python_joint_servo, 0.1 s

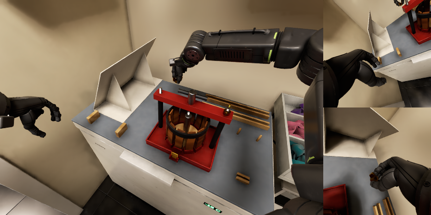R joints 118 46 -124 90 81 -50 51, 628 -248 203, -1 2 -100, 100 -2 -1, 13, tips 13 25 104, 20 51 105, 5 51 105, -9 36 47, -18 35 43. L joints 129 65 -116 129 85 -58 41, 455 189 253, 1 0 -100, -91 42 -1, 39, tips 13 -13 105, 20 -64 105, 5 -65 105, -9 -34 55, -18 -33 50. Torso joints 733. Base. Head -17 44. Camera 132 -24 557, 69 -21 -70, -30 -96 0
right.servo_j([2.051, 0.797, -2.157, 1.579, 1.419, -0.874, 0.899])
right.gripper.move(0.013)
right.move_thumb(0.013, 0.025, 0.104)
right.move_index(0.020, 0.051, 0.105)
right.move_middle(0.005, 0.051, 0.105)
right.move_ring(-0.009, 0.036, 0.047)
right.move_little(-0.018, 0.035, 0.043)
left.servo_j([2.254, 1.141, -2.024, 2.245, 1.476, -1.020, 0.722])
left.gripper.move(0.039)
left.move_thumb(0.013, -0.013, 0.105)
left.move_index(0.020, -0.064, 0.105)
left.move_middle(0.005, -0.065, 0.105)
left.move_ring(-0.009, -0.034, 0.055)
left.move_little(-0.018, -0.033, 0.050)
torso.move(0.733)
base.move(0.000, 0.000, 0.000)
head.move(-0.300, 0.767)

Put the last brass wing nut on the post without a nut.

right.servo_j([2.154, 0.755, -2.117, 1.681, 1.454, -1.029, 1.064])
right.gripper.move(0.000)
right.move_thumb(0.014, 0.040, 0.099)
right.move_index(0.019, 0.045, 0.103)
right.move_middle(0.005, 0.042, 0.101)
right.move_little(-0.018, 0.035, 0.042)
left.move_index(0.020, -0.065, 0.105)
left.move_ring(-0.009, -0.034, 0.056)
